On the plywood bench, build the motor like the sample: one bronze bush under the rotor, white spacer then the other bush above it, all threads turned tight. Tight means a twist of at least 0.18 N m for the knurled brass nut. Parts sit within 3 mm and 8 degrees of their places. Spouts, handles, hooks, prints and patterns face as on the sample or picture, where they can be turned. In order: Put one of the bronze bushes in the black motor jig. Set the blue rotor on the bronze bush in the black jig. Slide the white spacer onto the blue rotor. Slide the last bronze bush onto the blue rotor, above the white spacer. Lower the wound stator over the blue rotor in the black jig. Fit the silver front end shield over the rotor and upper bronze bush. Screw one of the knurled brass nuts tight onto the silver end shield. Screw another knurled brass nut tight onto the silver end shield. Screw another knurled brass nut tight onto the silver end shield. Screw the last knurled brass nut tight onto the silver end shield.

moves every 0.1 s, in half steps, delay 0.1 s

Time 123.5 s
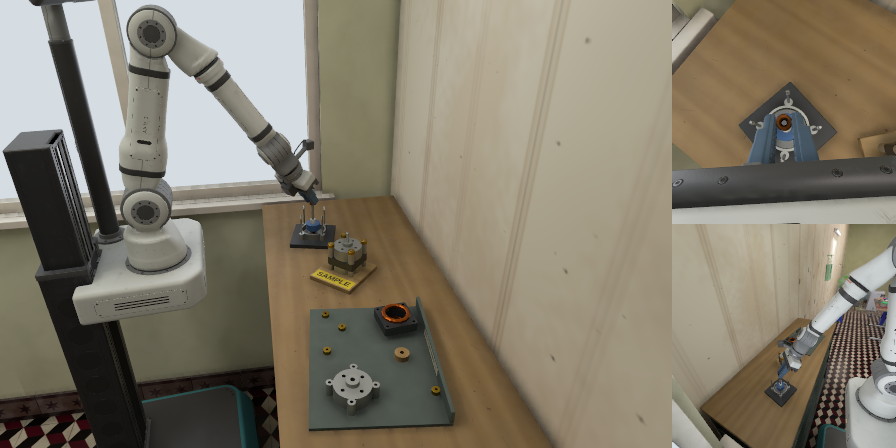C528 R481650566537583542575500434016e402530527

R500512500
R500526500
R500540500
R500544500
R498540499
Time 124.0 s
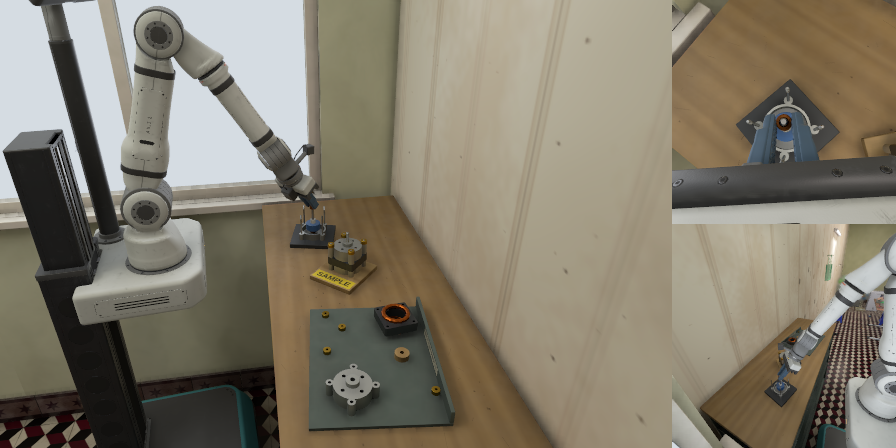C528 R481653566537583542575500434016e406531528

R498532499
R498522499
R500516500
R500508500
hold
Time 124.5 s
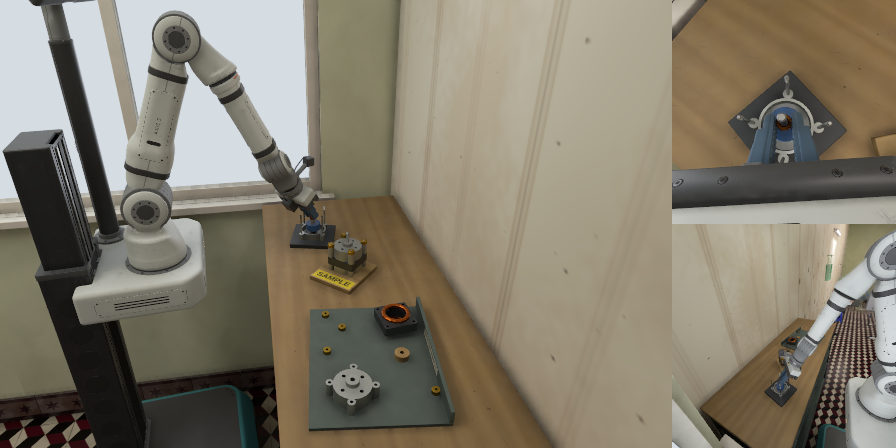C528 R481662566537582542575500434016e413533530

hold
R500500500500500500500
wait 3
R500500500500500500513
hold
hold
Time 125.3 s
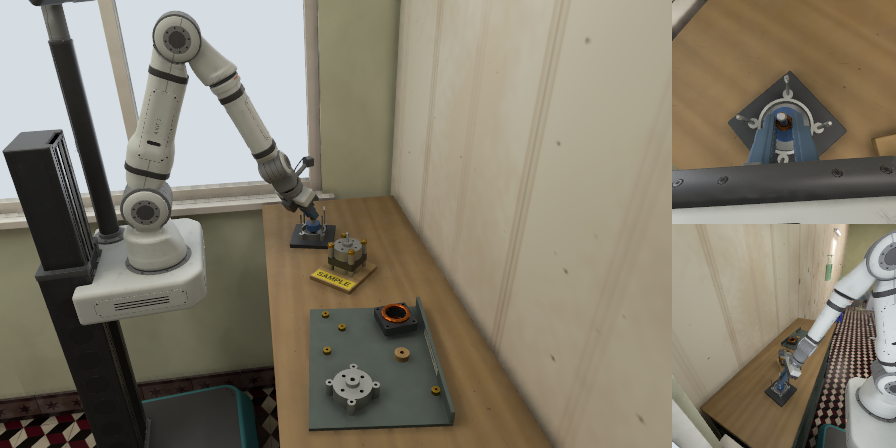C528 R481662566538582543575500434016e413533530

hold
hold
R500488500499500502500
R500474500
R500450500
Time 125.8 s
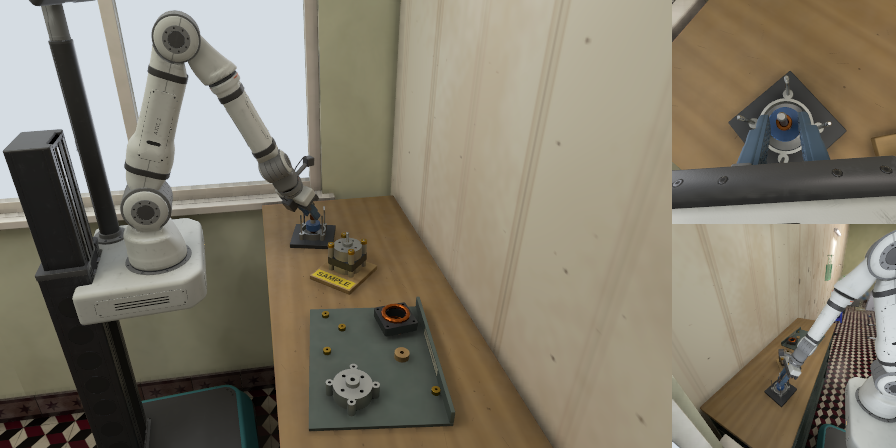C528 R481661566537583542575500434029e413533530

R500430500500500500540
R507412490500506500540
R513406475500512500540
R527426446499516502540
R539458419499518502540
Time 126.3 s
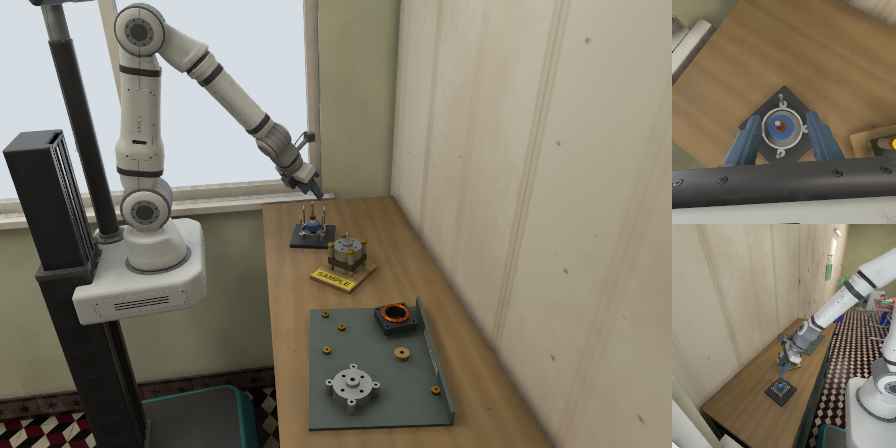C528 R482644564539583541573500431047e396529525

R552490400499518502535
R554508395499516502500
R552516396497514501500
R552518396497514501500
R553516397498514499500
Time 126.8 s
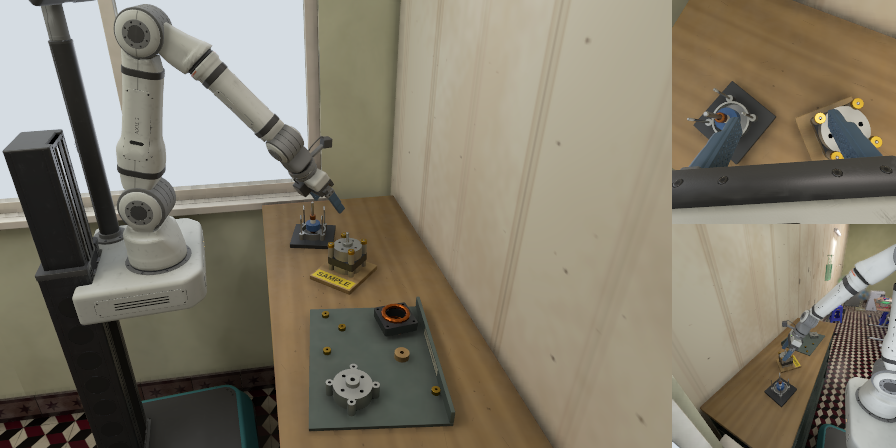C528 R495640538543584534562500421091e399529522

R553516397500514500500
R552516396499514502500
R552518394497514501500
R552518396497514501500
R553518397498512499500
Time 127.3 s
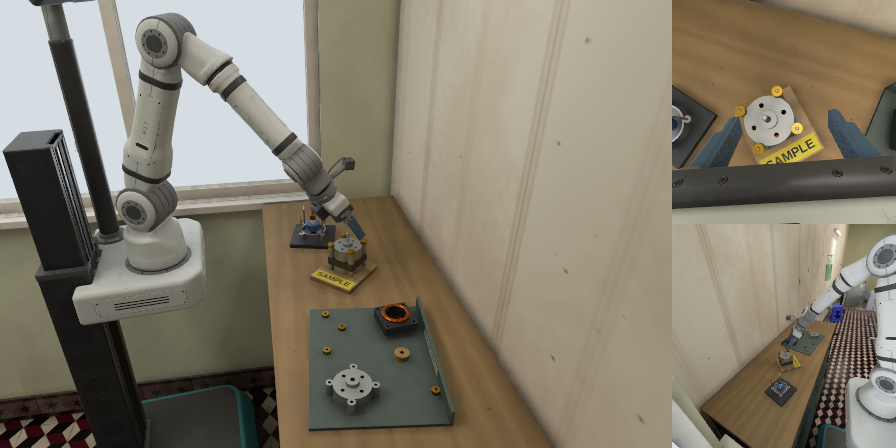C528 R508645512546584528552501415091e412533514

R553518397498510499500
R551520398500510500500
R551522398499512502500
R551524398499512502500
R550530400498514499500
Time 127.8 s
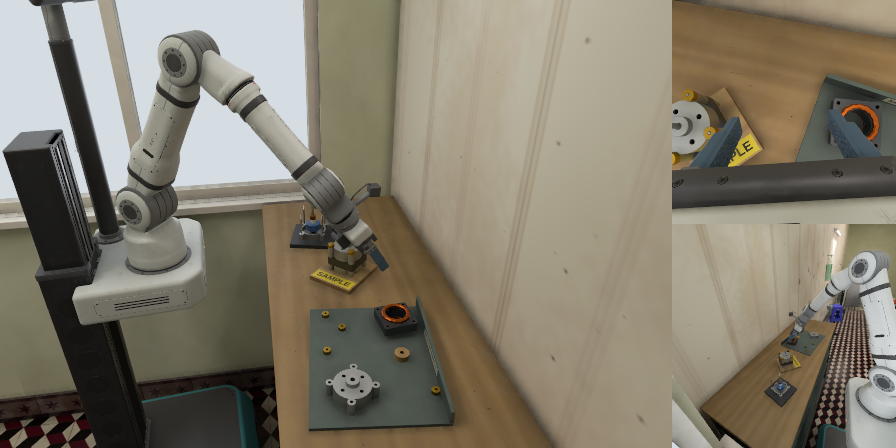C528 R520650486547585524544501410091e426540503

R549536401498516499500
R542544416497518501500
R535548432499518502500
R521544459500516500500
R509534480498512499500
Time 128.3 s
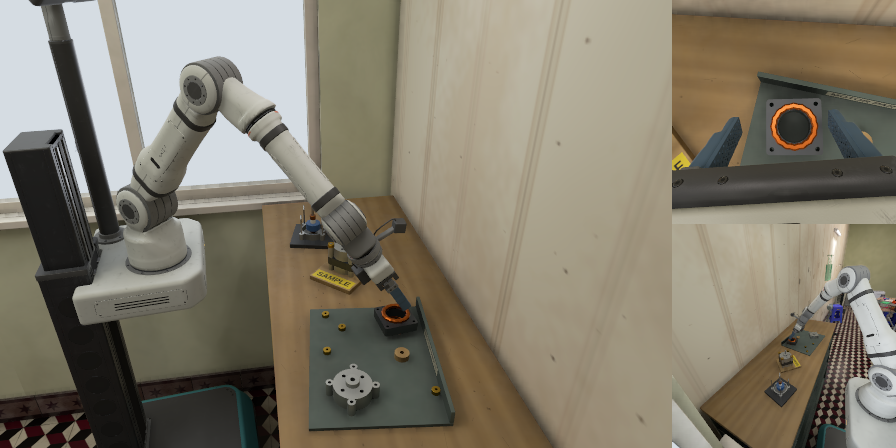C528 R531660465549586517531501405091e438551492

R500518496498508499500
R499506502
R500500500
hold
hold
R500514500
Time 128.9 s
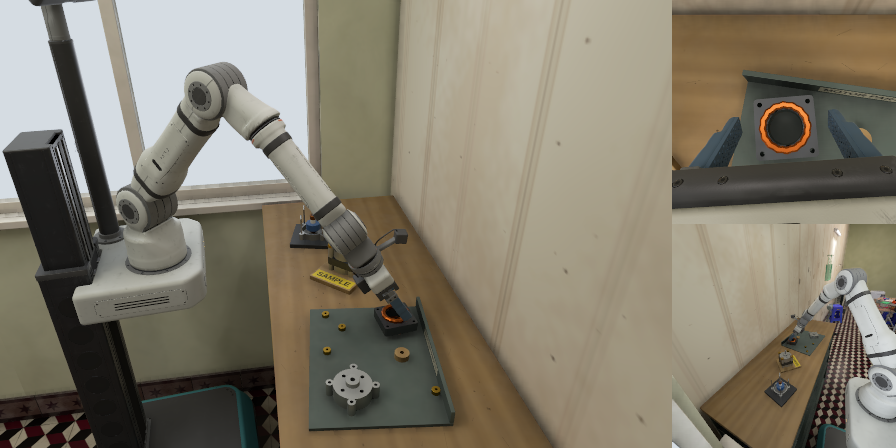C528 R531663464550585514526500404091e440553490

R502530501
R502544501
R502548501
R498542499
R498532499
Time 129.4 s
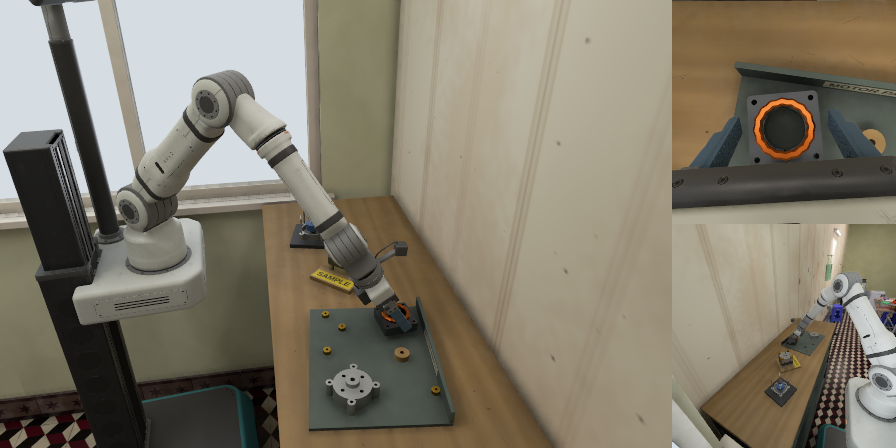C528 R532671464550585514526500404091e444557489

R498516499
hold
hold
R500500500499500502460
R500500500499500502460
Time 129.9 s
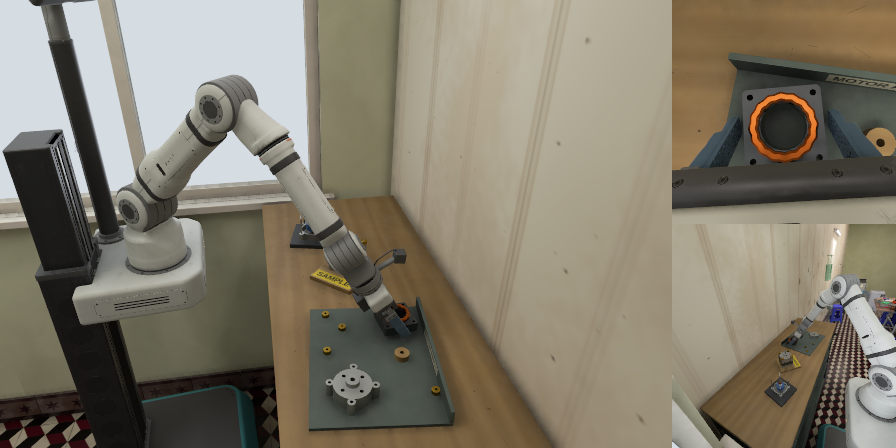C528 R531675464550585514527500404091e446559488

R500500500500500500460
hold
R500500500500500500460
R500500500500500500490
R500500500500500500490
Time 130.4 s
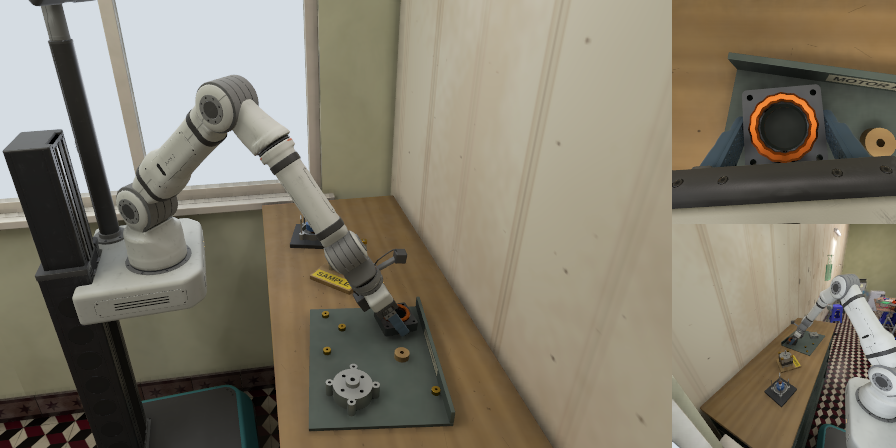C528 R531675464550586514527500404076e446559488

R500500500500500500490
hold
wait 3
R500484500500498500500
R499464502500494500500
R498432510500482500500
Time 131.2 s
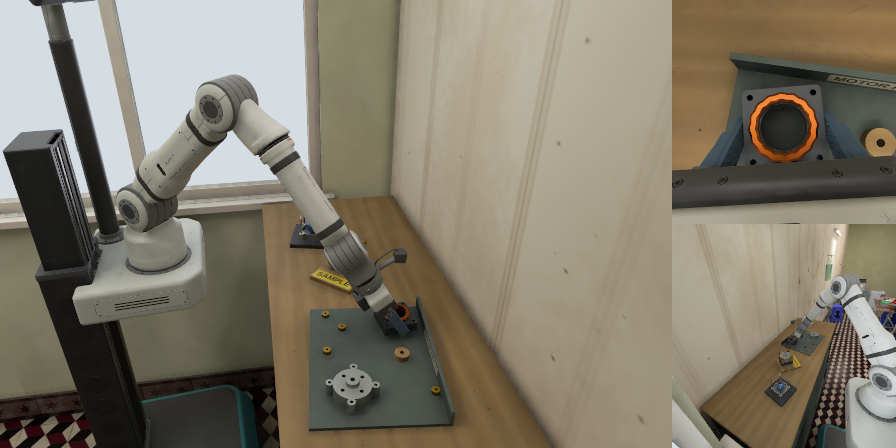C528 R531675464549586514527500404076e445559488

R487408523501470498500
R478402545499464497500
R467412564499462497500
R458428584500464500500
R453440593500466500500
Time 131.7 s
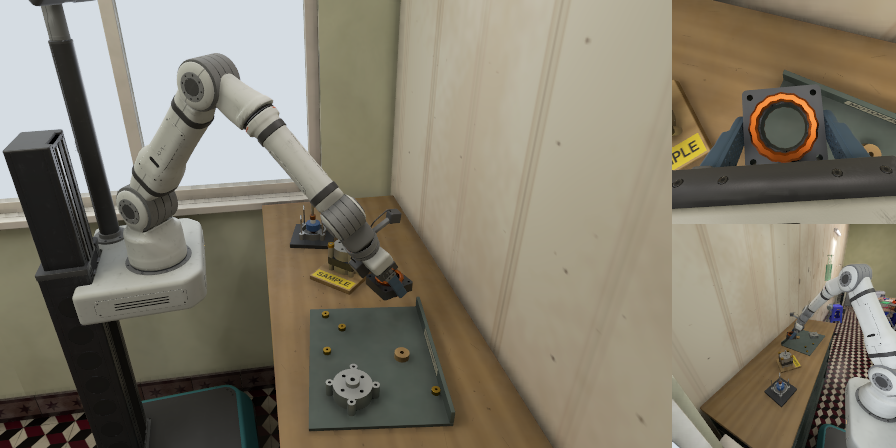C528 R528656472545586525549500413076e437549493

R450454600502470501500
R449462602500472500500
R447470603500476500500
R447474603501476498500
R446478605503476499500
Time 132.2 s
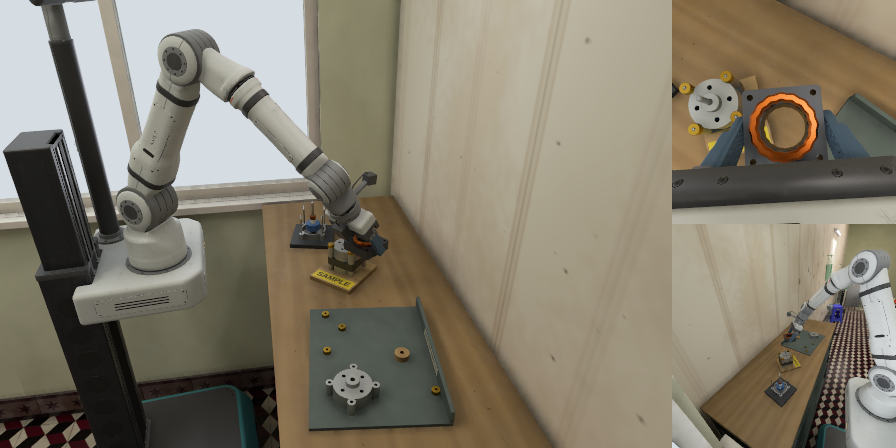C528 R515645498537586536570500429076e425540504

R448482606502476501500
R448484606502476501500
R445484607500474500500
R446484605500474500500
R446484605500472500500
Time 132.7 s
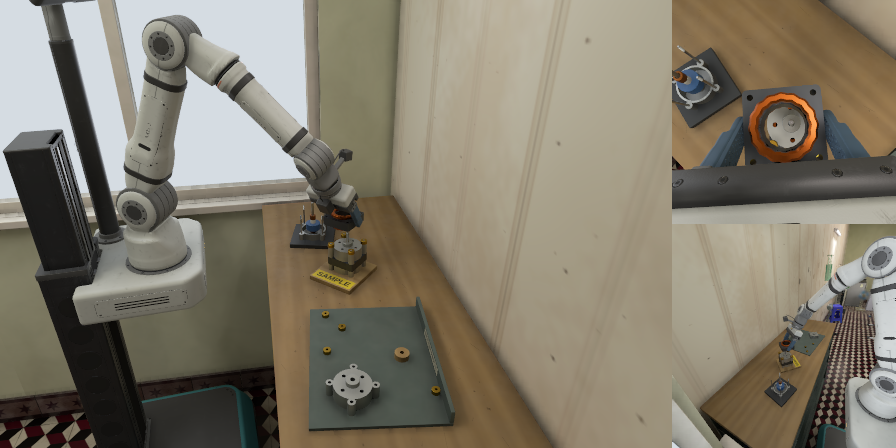C528 R502642525528586543584500446076e415534514

R446484605502472501500
R446482605503472499500
R446484605503474499500
R448488606502474501500
R450510600502470501500
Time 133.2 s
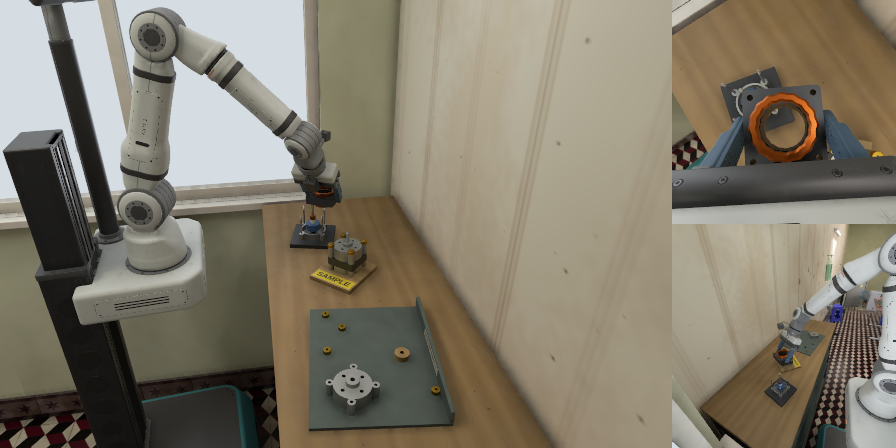C528 R490639548519586548593500464076e406531522

R455534589500466500500
R468558560500468500500
R483566532500474500500
R496558509502486501500
R497538501
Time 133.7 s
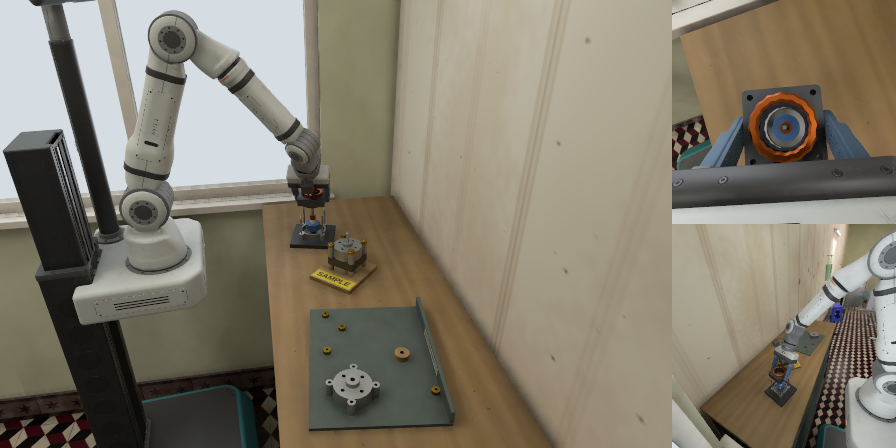C528 R481649567506586551599500489076e413533527

R498516499
hold
hold
hold
R499496497
R499498497
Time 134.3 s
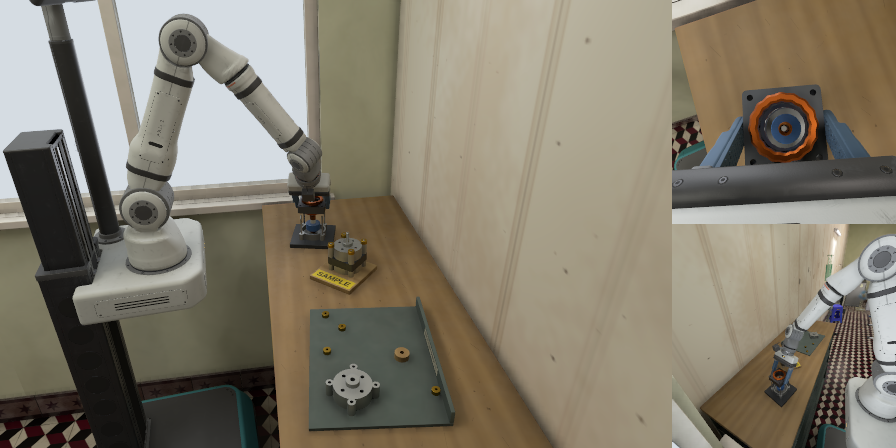C528 R481654567504586551600500491076e417535528

R499504497
R498506499501498498500
R498508499
R498506499
R499506497
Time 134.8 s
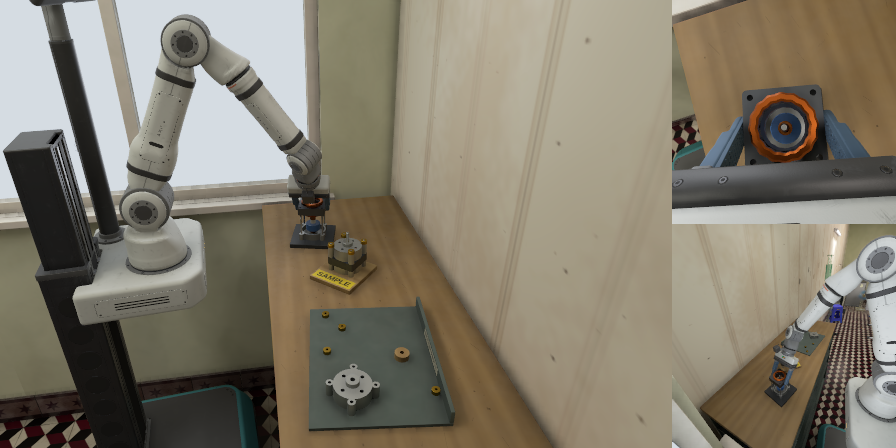C528 R481656567504586552600500492076e419535528

R499504497
hold
R500498500
hold
hold
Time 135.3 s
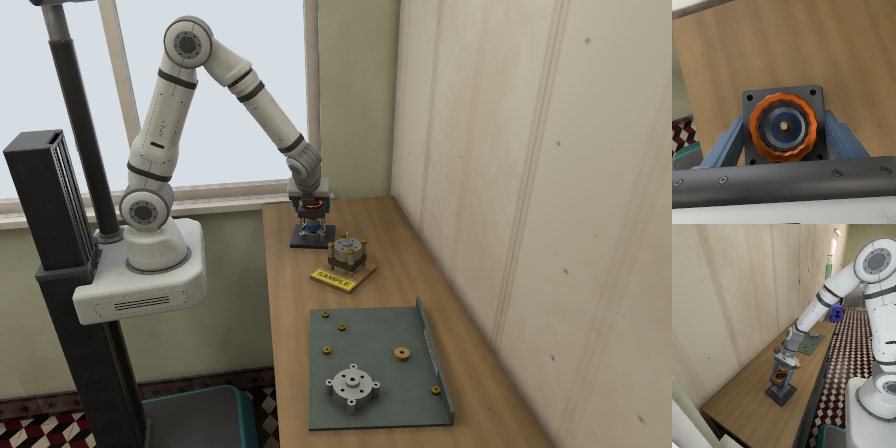C528 R481658567504586552600500492076e420536528

R498506499
R498518499
R498528499
R499530497
R499532497
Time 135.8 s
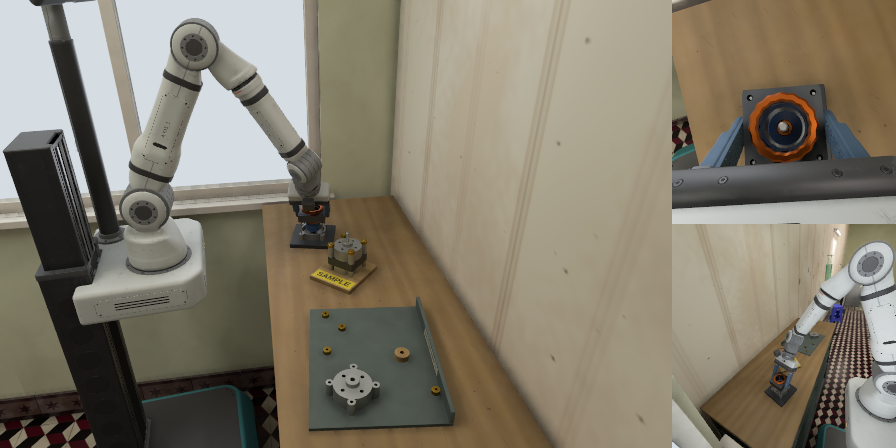C528 R481661567504586552600500492076e423537529

R499532497
R498528499
R498522499
R498516499
R498512499
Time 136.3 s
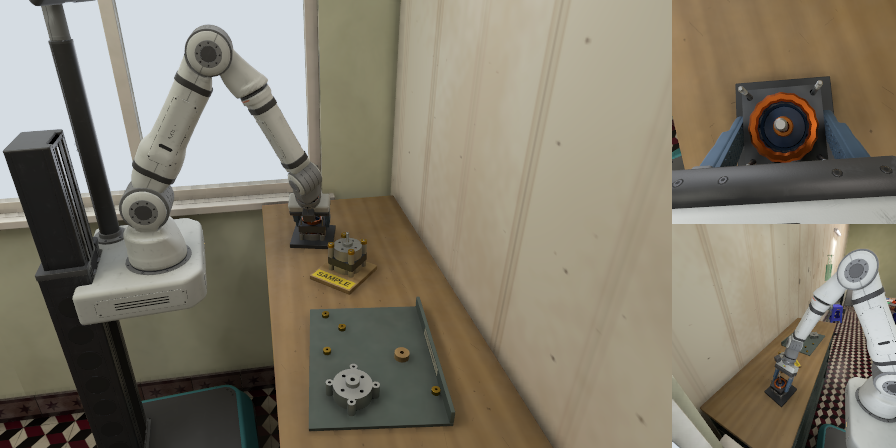C528 R481669567504585552600500492076e430540530

R498506499
hold
R498500499500500500500
hold
hold
R500496500500500500500
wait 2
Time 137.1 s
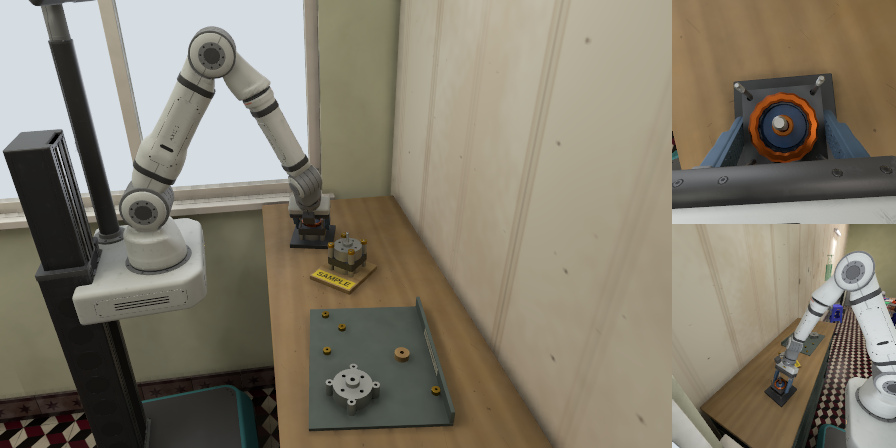C528 R481671567504585552600500492076e431541530

hold
R498500499500500500514
hold
hold
hold
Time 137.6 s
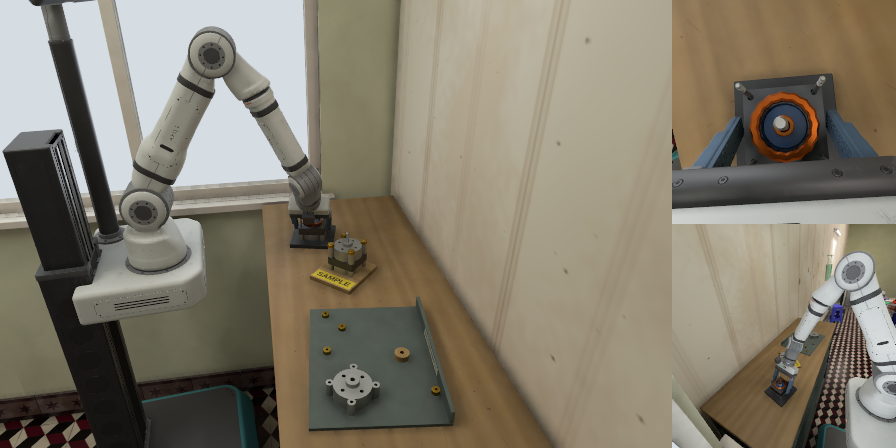C528 R481671567504586552600500492090e431541530

R500494500
R500478500500502500500
R502454496500506500500
R503424488501514498500
R505406469501522498500
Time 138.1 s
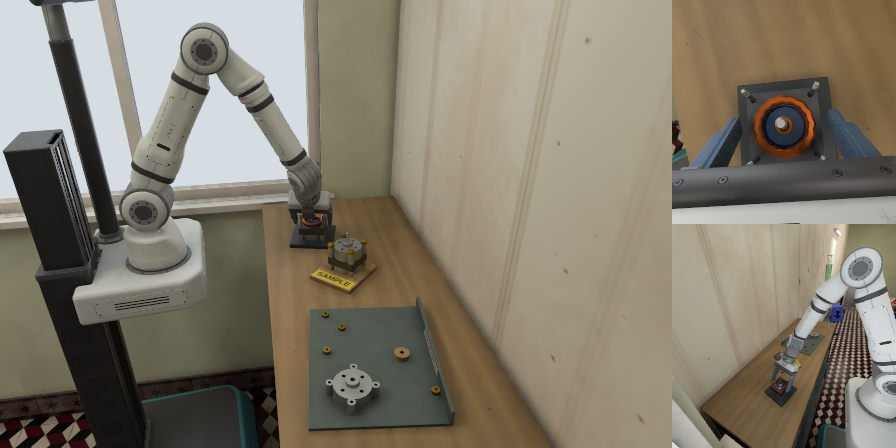C528 R481667567505586552600500490090e428539529

R508406444500526500500
R515422419500526500500
R519444399500524500500
R522464389500524500500
R520482384500522500500
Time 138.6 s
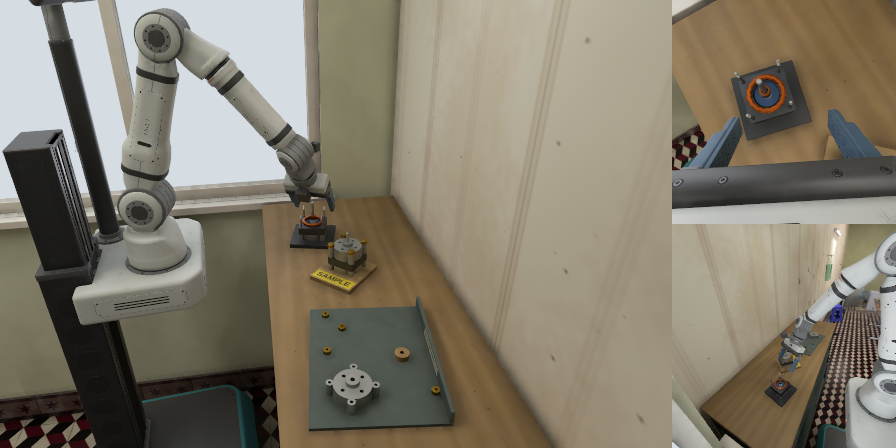C528 R484646548517585549595500468090e408532522

R521494382500518500500
R521504380500516500500
R523510381499516502500
R523516381499516502500
R521518380498516499500
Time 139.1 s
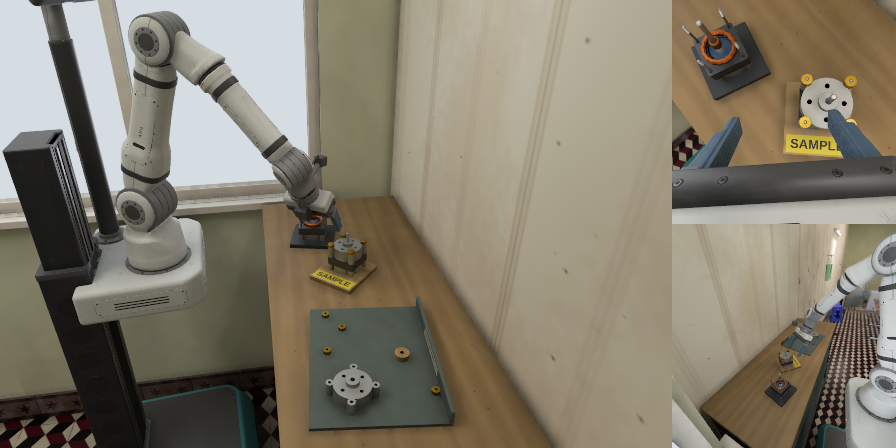C528 R489646519524585547589500454090e409532514

R521520380498516499500
R521518382498516499500
R521518382500518500500
R521518382500518500500
R521518382500518500500
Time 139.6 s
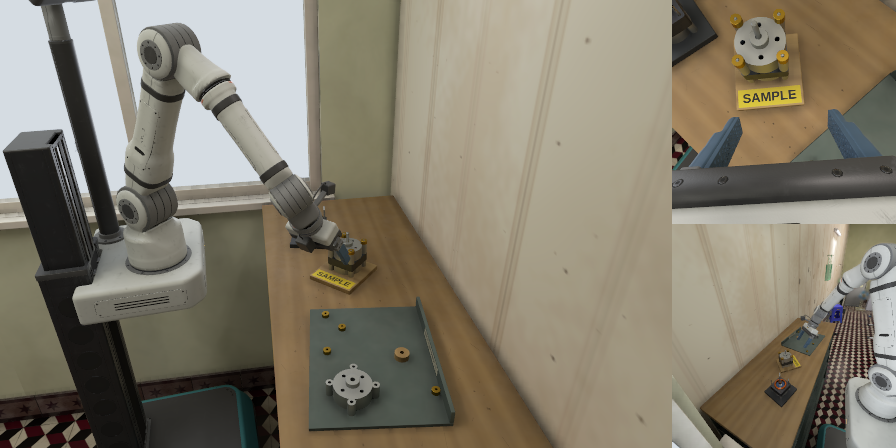C528 R494650489531585543581500441090e417536502

R522518383498516499500
R521518382498516499500
R521518382498516499500
R521516382500514500500
R522518383500512500500
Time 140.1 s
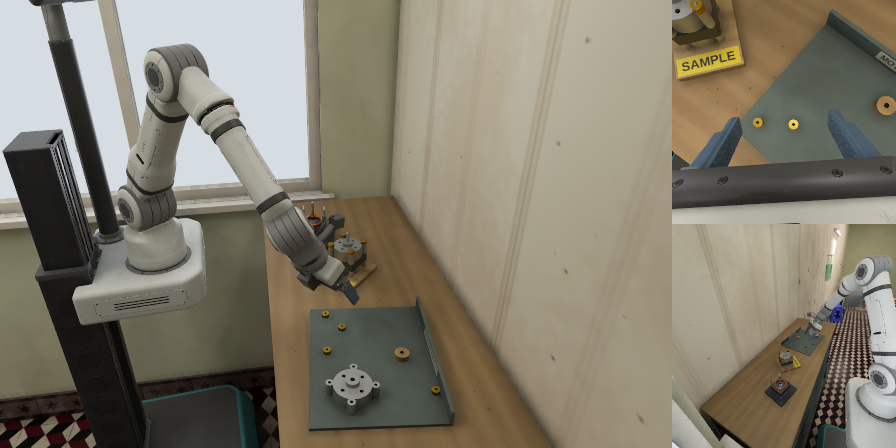C528 R498654460536585538572500431090e423544487

R521518382500510500500
R520520384498512499500
R520520384498514499500
R520520388498516499500
R519522399500518500500
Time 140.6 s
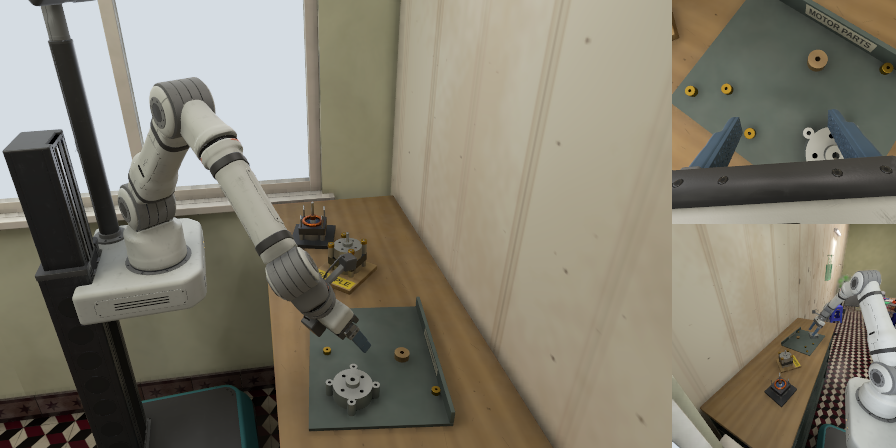C528 R503659433540585534566500425090e429556471

R515520419500520500500
R508518449500518500500
R504512476498514499500
R501506492498508499500
hold
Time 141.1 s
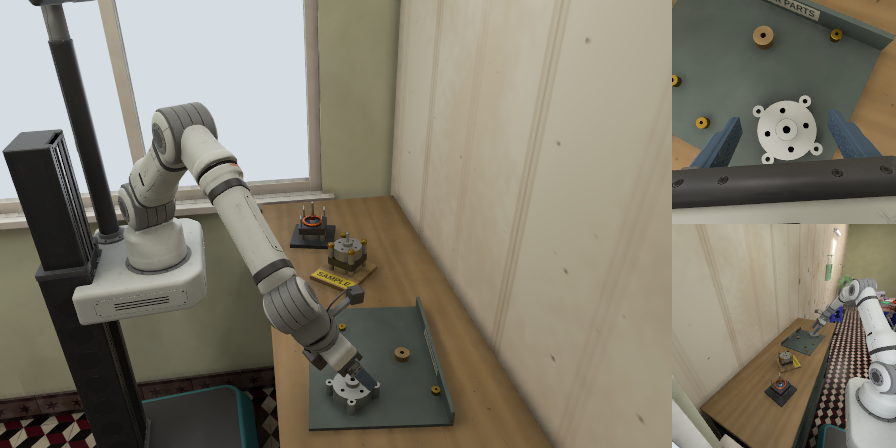C528 R506663416544585528553500415090e431565462

hold
R500514500
R498532499500502500500
R498546499
R497548497
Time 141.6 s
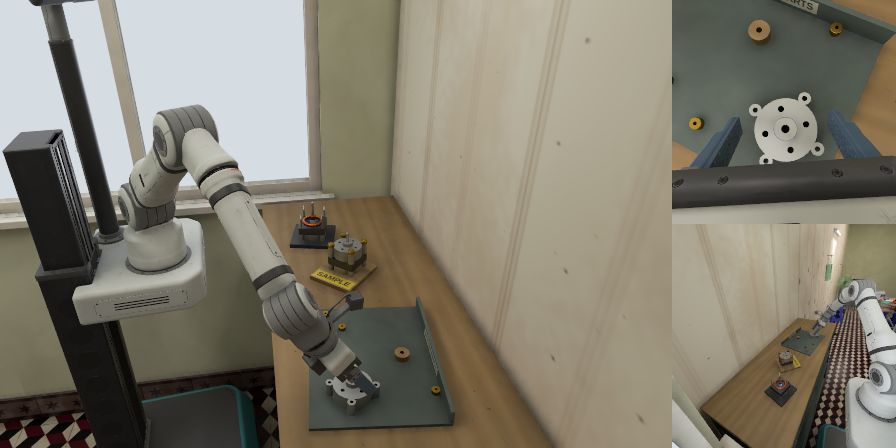C528 R506666416545585527552500415090e432566461

R498542499
R498534499
R500518500
R500506500
hold
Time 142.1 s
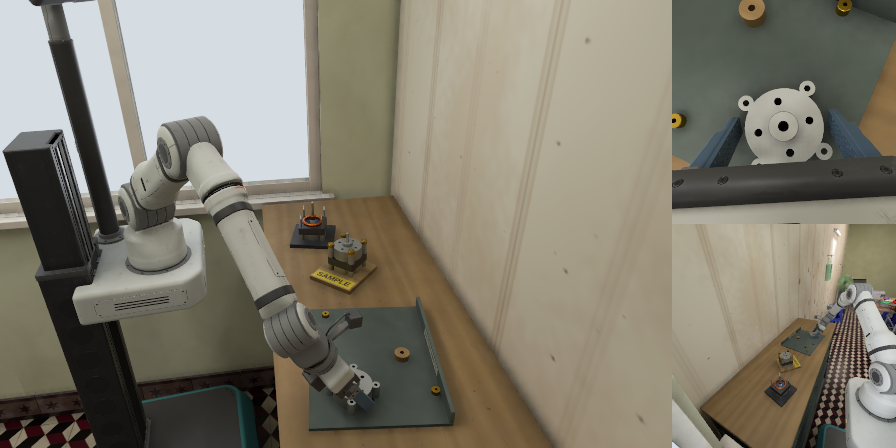C528 R505676415545585527552500415090e433570458

R499500502500500500460
R500500500500500500460
R500500500500500500460
R500500500500500500460
R500500500500500500490
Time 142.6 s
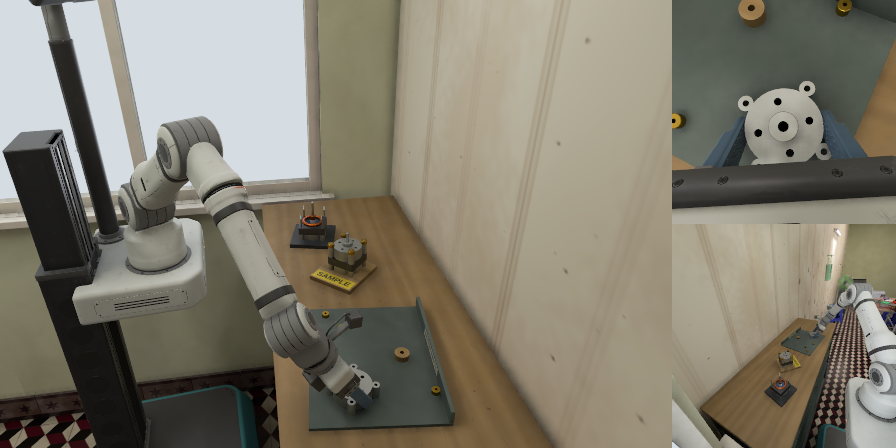C528 R505676415545585527552500415073e434570458

R500500500500500500490
R500500500500500500490
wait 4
R499484502500496500500
R498466510500492500500
R494440532500486500500
R490428561500480500500
R485430586500480500500
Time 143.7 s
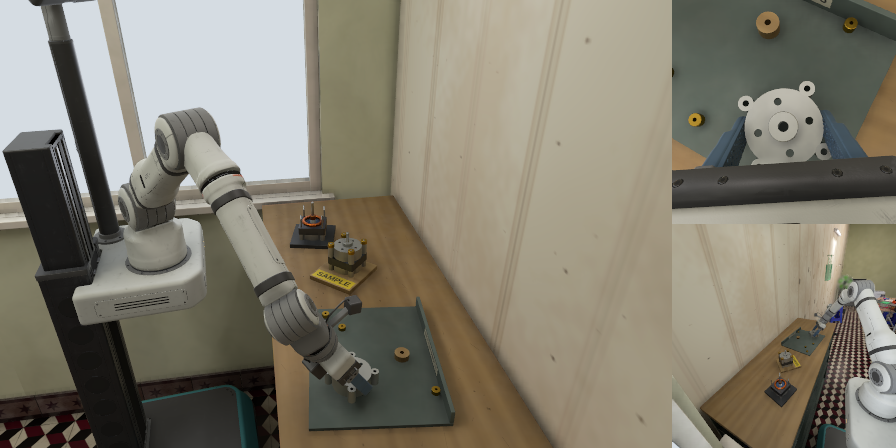C528 R505668419543585530558500418073e432567460

R483442600500482500500
R481454610500484500500
R481460614500484500500
R481468614502488501500
R481472614502488501500
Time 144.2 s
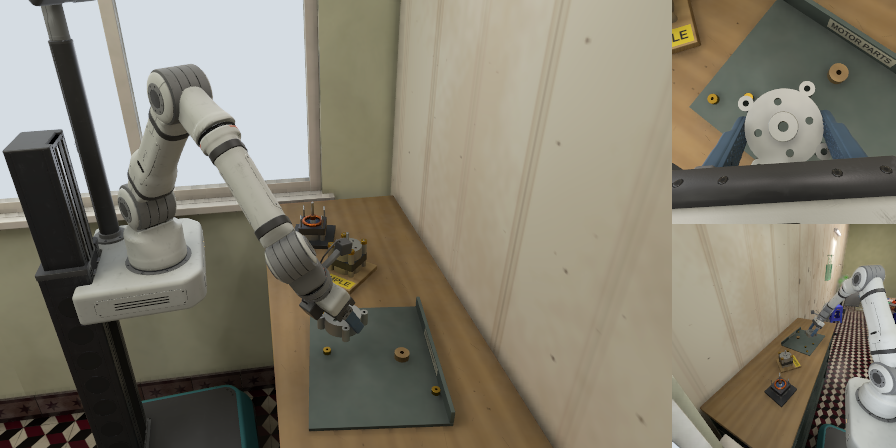C528 R501655445538585535569499428073e427551476

R480476616502488501500
R479476618500488500500
R479478618500488500500
R480480616500486500500
R480480616502486501500
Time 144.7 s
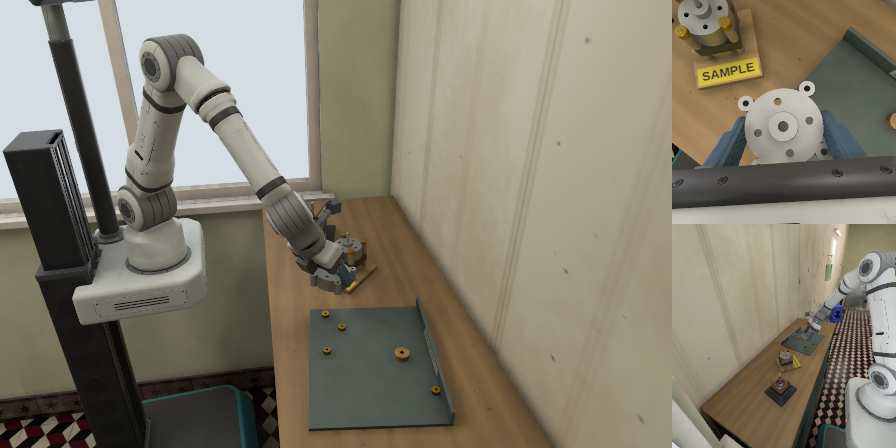C528 R496650474534585539576499435073e420540493

R480480616502486501500
R480478616502486501500
R480478616500484500500
R480478616501484498500
R480480616503486499500
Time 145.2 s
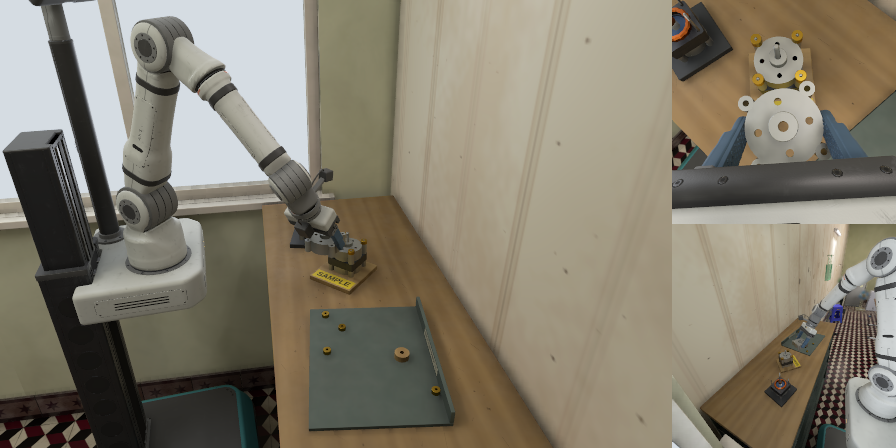C528 R491645503529586543584499445073e412534507

R479480618502488501500
R480480616502488501500
R479482618500488500500
R479486618502488501500
R481492619502488501500
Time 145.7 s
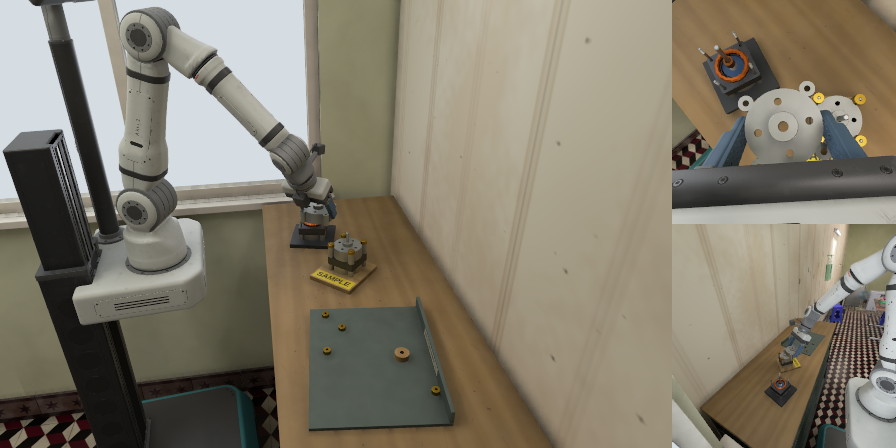C528 R486641533524586546589500454073e404530517

R482498617502486501500
R481510614501482498500
R482522608501480498500
R485540586502480501500
R492550560502482501500
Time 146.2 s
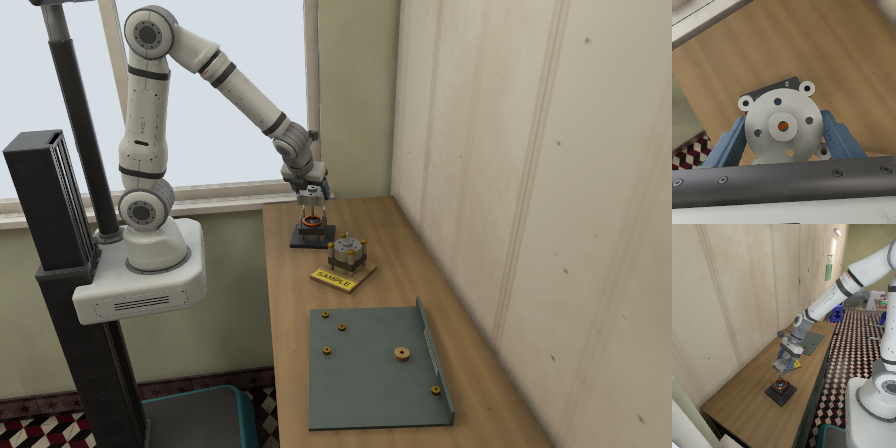C528 R482643561518585549595499467073e403530524

R497548531502486501500
R499534513500490500500
R499518502
hold
hold
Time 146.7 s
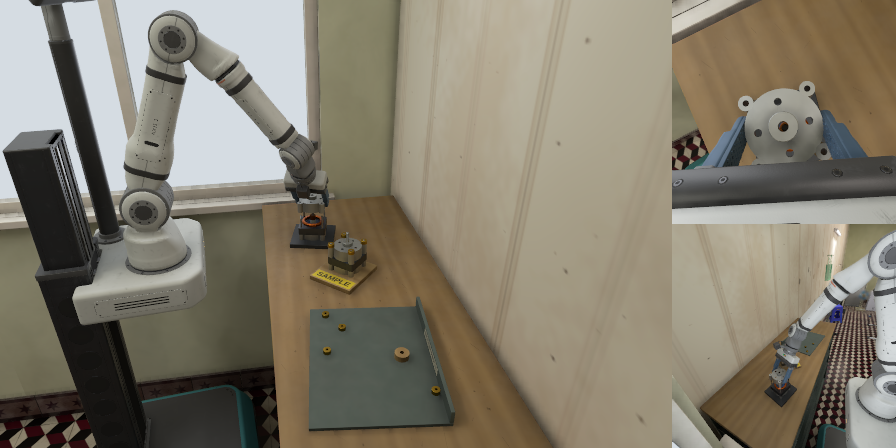C528 R481652567512585551597500476073e412533527

hold
R501502498
R501508498
R501510498
R500510500
R498510499
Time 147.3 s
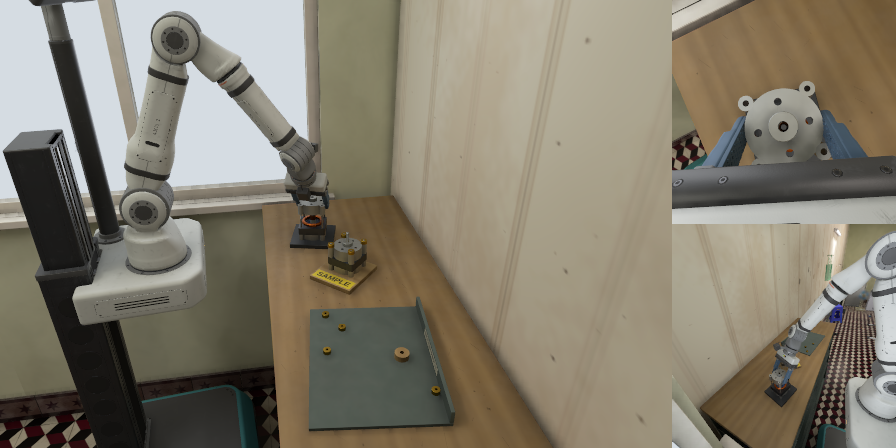C528 R481654567512585551597500476073e414533527

R498508499
R500504500
hold
hold
hold
R498508499
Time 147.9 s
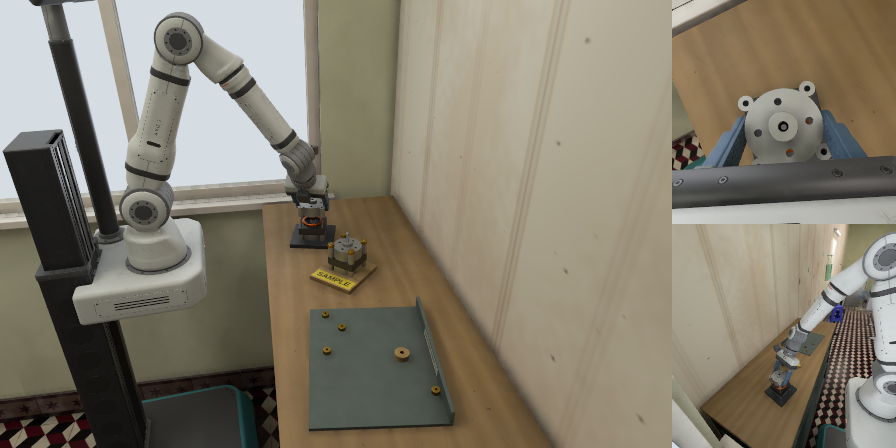C528 R481655567512585551597500476073e415534528

R498518499
R500528500
R501528498
R501526498
R499522497
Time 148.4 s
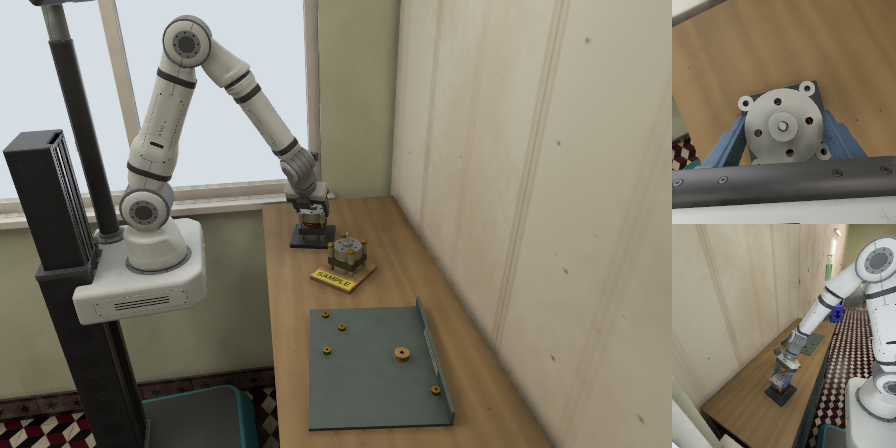C528 R481661567512585551597500476073e419535528

R498518499
R500514500
hold
hold
hold
